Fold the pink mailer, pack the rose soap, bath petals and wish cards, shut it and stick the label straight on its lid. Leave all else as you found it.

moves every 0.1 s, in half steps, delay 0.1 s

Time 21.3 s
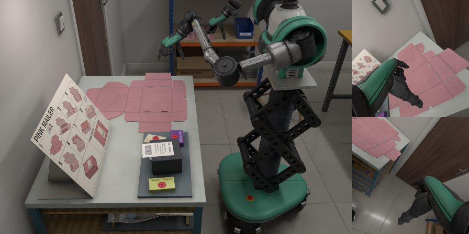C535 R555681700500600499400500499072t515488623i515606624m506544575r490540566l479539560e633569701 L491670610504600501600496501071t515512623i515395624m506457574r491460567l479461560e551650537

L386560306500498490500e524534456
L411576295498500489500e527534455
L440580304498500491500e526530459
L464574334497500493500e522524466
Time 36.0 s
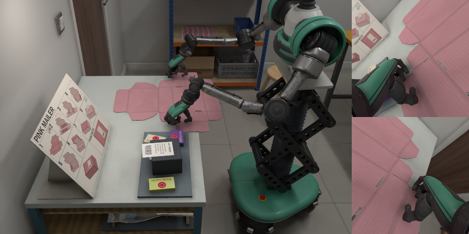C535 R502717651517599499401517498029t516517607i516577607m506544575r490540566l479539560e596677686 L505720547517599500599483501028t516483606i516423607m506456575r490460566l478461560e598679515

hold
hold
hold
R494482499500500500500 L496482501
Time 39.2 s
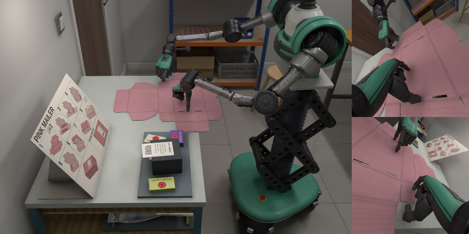C535 R485716642491599492475490404029t516517607i516578608m506544575r490540566l479539560e574660672 L511716584499600500531501405055t515502624i515407625m506456575r490460566l478461560e589675523

Lt500498500
Li500496500
hold
Lt499497500i499495500
hold
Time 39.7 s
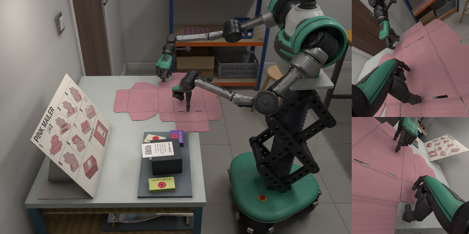C535 R485716642491599492475490404029t516517607i516578608m506544575r490540566l479539560e574660672 L511716584499600501531501405055t515503624i515408626m506456575r490460566l478461560e589676523

R494510501 Lt499497501i499495500
R494520499 Lt499497501i499494499
R493522494 Lt499496501
R494514488
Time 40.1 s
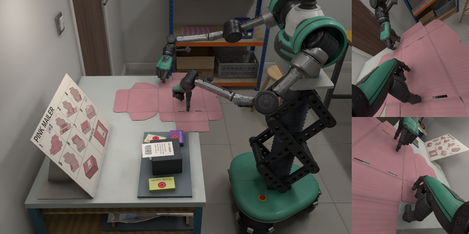C535 R485718642491599492475490404029t516517607i516578608m506544575r490540566l479539560e574660671 L511716584499600501531501405055t515502624i515408626m506456575r490460566l478461560e589676523

R494506482 Lt500492501i500502500m500500498r500500499l501500499
R495506476 Lt500487501i500508501m500500497r500500497l501500497
R495500478 Li500509501m500500497
R494490482 Lt500489501i500506501m500500497r500500497l501500497
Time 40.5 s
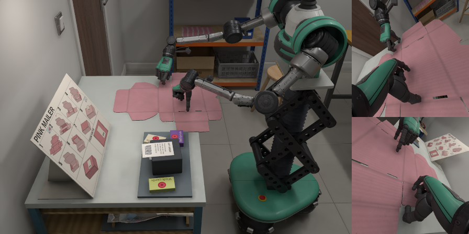C535 R485718639490599492475490404031t515514607i516578608m506544575r490540566l479539560e574660670 L511716584498600501531501405053t515501625i515409626m506456572r490460564l479461558e589675523

R493480484t502503499 L501544494t501493500i501502500m500500497r500500497l501500498
R493472484t502504498 Lt500496500i501500500m500500497l500500498
R494470482t502505497 Lt500497500i500499500m500500497r500499498l500499498
R493466476t502506497 Lt500499500i500499500m500500499l500499499
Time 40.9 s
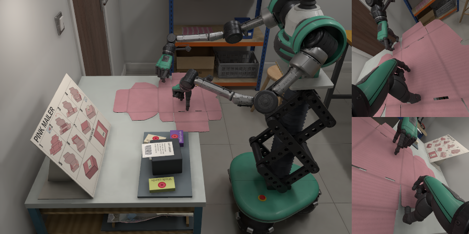C535 R486713638491599492475490404032t515513608i516578608m506544575r490540566l479539560e574661672 L511716585498600501531501405050t515499624i515410626m506456569r490460561l479461555e589675523

R493464468t502506496 Li500498500m500500501r500499501l500500501
R495464460t502506497 Lt500500501m500500502l500500502
R495470452 Lm500500503r500500502l500500502
R496478446 Li501497500r500500502l500500502
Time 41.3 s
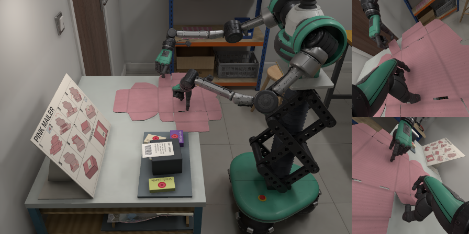C535 R486704633490599492475490404027t517518606i516578608m506544575r490540566l479539560e574661672 L511716585498600500531501405050t515499625i514410626m506456569r490459561l479460556e589675523

R494488443 Lt501501500m500500502
R495496441 Lr500500502
R497506442t499499500 Li500498500m500500501l501500501
R497516442t499498500 Lm500500501
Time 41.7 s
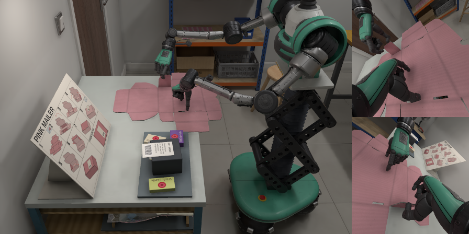C535 R486701622491599492475490404025t517521605i516578608m506544575r490540566l479539560e574661669 L511716584499600500531500405050t515497625i515409625m506456572r490459564l478460557e589675523

R497520448493500503500t499497501
R498520456483500504500t499496501 Lt500502499
R497526467481502504500
R497540469t500497500
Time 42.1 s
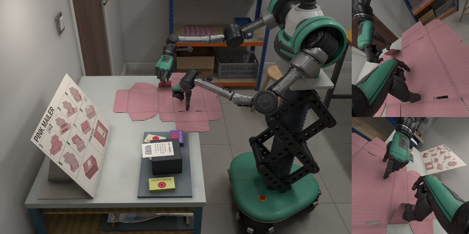C535 R487703612489598485475483405028t516518606i516578608m506544575r490540566l479539560e574663665 L511716584499600500531500405050t515498625i515409625m506456572r490459564l479460558e589675524

R496550472496500501500t500498500
R496552481t500498500 Lm500500501r500501501l500501501
R496542489
hold
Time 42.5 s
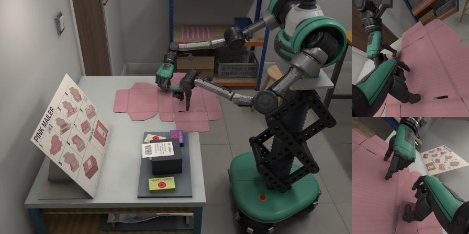C535 R487713607488598482475479405029t516516607i516578608m506544575r490540566l479539560e575666660 L511716584499600500531501405050t515498624i515409625m506456573r490460565l479461559e589675523

R494508499
hold
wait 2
R494506501
R492508500t500500499
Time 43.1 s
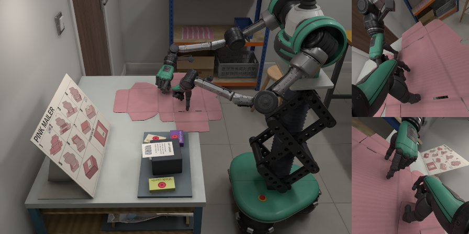C535 R487713606487598482475479405030t516516607i516578608m506544575r490540566l479539560e576666660 L511716584499600500531501405050t515498624i515409625m506456573r490460565l479461559e589675523

R490508500
hold
hold
hold
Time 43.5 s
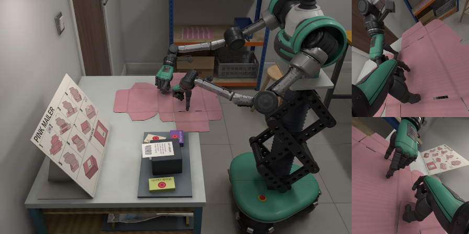C535 R487714606487597482475479405029t516517607i516578608m506544575r490540566l479539560e575665659 L511716584499600500531501405050t515498624i515409625m506456573r490460565l479461559e589675523

R492484517
R490462535
R489450547e497490540
R491452549
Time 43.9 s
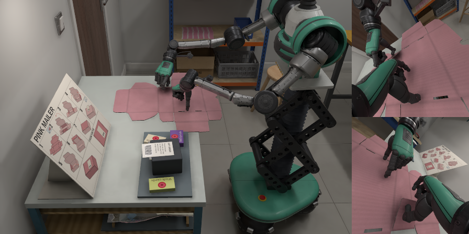C535 R486708611487598482475479405029t516517607i516578608m506544575r490540566l479539560e575665662 L511716584499600500531501405050t515498624i515409625m506456573r490460565l479461559e589675523

R494452552497502497500t500499500
R500450553493506494500t500500501
R510444558489512493500t500501500
R516442555485514493500t500501500
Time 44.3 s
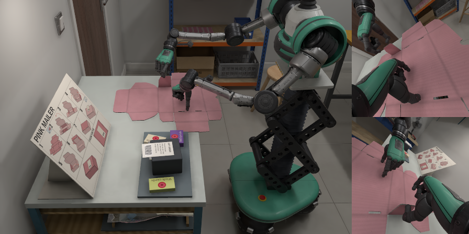C535 R488695623488597478471476408029t516517607i516578608m506544575r490540566l479539560e577665673 L511716584499600500531501405050t515498624i515409625m506456573r490460565l479461559e589675523

R510462537489510493500t500500499
hold
hold
hold
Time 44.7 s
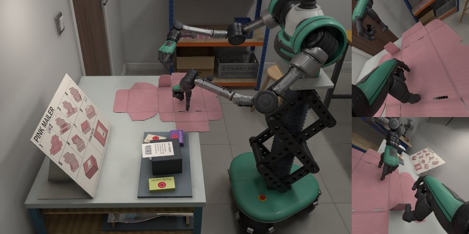C535 R490690627490596474466472410028t516517606i516578608m506544575r490540566l479539560e580666678 L511716584499600500531501405050t515498624i515409625m506456573r490460565l479461559e589675523

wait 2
Rt500499501i500501501
Rt501495508i501506509m500501511
Rt503486515i502517516m499514534
Rt498477515i505523513m499537546
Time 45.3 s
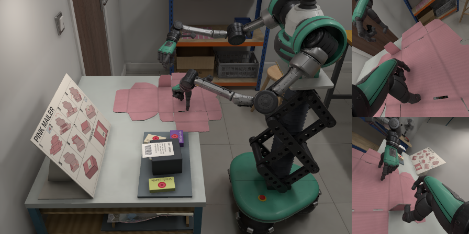C535 R490690627490596474466472410034t517514612i516583615m506544582r490540566l479539560e580666678 L511716584499600500531501405050t515498624i515409625m506456573r490460565l479461559e589675523

Rt498478508i505516506m501557536
Ri505506501m501541516
Rt500494499i504503500m501526501
Ri502503500m500511499
